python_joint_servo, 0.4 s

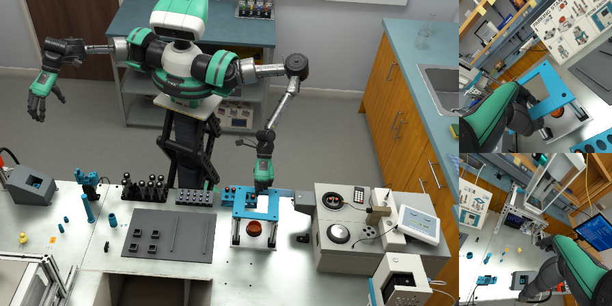R joints 104 40 -68 78 -109 93 -145, 573 -207 503, 0 0 -100, 100 0 0, 96, tips 15 -12 123, 21 106 124, 4 106 125, -13 107 122, -28 104 102. L joints 58 119 -83 126 50 -31 57, 329 516 192, 9 4 -99, -93 -36 -10, 15, tips 14 -26 124, 16 -65 126, 7 -45 62, -10 -43 56, -22 -42 51. Torso joints 429. Base. Camera 1394 839 1468, -66 -28 -70, -43 90 4
right.servo_j([1.807, 0.691, -1.179, 1.368, -1.902, 1.619, -2.535])
right.gripper.move(0.096)
right.move_thumb(0.015, -0.012, 0.123)
right.move_index(0.021, 0.106, 0.124)
right.move_middle(0.004, 0.106, 0.125)
right.move_ring(-0.013, 0.107, 0.122)
right.move_little(-0.028, 0.104, 0.102)
left.servo_j([1.020, 2.085, -1.454, 2.191, 0.880, -0.539, 0.994])
left.gripper.move(0.015)
left.move_thumb(0.014, -0.026, 0.124)
left.move_index(0.016, -0.065, 0.126)
left.move_middle(0.007, -0.045, 0.062)
left.move_ring(-0.010, -0.043, 0.056)
left.move_little(-0.022, -0.042, 0.051)
torso.move(0.429)
base.move(0.000, 0.000, 0.000)

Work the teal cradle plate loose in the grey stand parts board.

left.servo_j([1.014, 2.059, -1.471, 2.177, 0.855, -0.546, 1.012])
left.gripper.move(0.001)
left.move_thumb(0.016, -0.045, 0.118)
left.move_index(0.019, -0.043, 0.118)
left.move_middle(0.006, -0.045, 0.062)
left.move_ring(-0.011, -0.043, 0.055)
left.move_little(-0.021, -0.042, 0.051)
